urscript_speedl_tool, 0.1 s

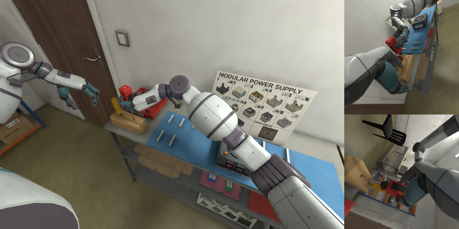R -201 441 535, -76 27 59, -61 1 -80, 36, tips 22 28 153, 30 84 154, 6 84 155. L -391 441 494, 0 100 0, -95 0 -32, 58, tips 21 -19 153, 30 -97 155, 5 -97 155. Base. Head 20 46. Camera 1521, 0 72 70, 100 0 0

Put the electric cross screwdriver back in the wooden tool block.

speedl(in_tool([0.085, 0.003, 0.025, 0.00, 0.00, 0.00]), a=5) # right
rq_move(210) # right
set_thumb([0.000, 0.000, 0.000]) # right
set_index([0.000, 0.000, 0.000]) # right
set_middle([0.000, 0.000, 0.000]) # right
speedl(in_tool([0.000, 0.000, 0.000, 0.00, 0.00, 0.00]), a=5) # left
rq_move(131) # left
set_thumb([0.000, 0.000, 0.000]) # left
set_index([0.000, 0.000, 0.000]) # left
set_middle([0.000, 0.000, 0.000]) # left
set_base([0.000, 0.000, 0.00])
set_head([0.00, 0.00])
